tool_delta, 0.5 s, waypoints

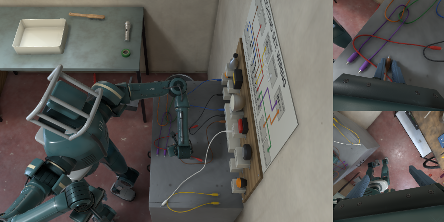R -254 1082 264, 0 100 0, -47 0 -88, 110. L 29 1503 711, -18 83 54, 95 1 30, 19. Base. Camera 2421, -1 85 52, 100 1 0

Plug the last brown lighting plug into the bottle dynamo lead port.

R500500500 L500500500500500500481 B500500500
